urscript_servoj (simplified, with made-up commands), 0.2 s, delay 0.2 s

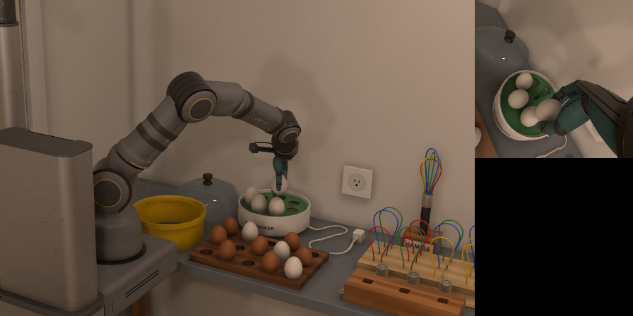R joints 64 35 40 92 12 37 -62, 520 -200 989, -1 0 -100, 94 33 -1, 36, tips 13 14 104, 17 64 106, 3 62 105. Torso joints 577. Base. Camera -1159 -934 1701, 84 43 -33, 47 -88 3
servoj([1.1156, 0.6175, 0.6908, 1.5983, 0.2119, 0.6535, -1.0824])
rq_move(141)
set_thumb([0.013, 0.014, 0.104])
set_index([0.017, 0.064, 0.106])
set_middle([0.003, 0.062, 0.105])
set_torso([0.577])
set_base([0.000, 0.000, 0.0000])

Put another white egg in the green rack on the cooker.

servoj([0.9393, 0.7522, 0.5607, 1.3950, 0.1404, 0.6120, -0.9147])
rq_move(188)
set_thumb([0.014, 0.025, 0.103])
set_index([0.017, 0.056, 0.104])
set_middle([0.004, 0.059, 0.104])
set_base([0.000, 0.000, 0.0001])
